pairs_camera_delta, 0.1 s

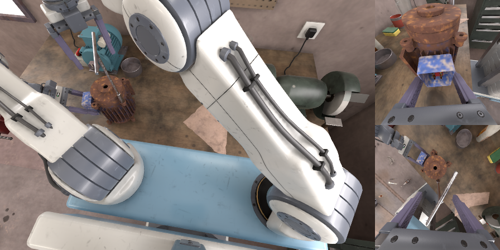R -242 -180 481, 0 44 90, 80 -54 26, 80. L -381 -82 756, 80 16 58, 13 89 -43, 62. Camera 726, -1 -44 -90

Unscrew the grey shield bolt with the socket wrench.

R: position x=+0 y=+0 z=-1 | L: position x=+0 y=+0 z=-1 rotation rx=-0.1 ry=+0.5 rz=+0.7 grip=-11
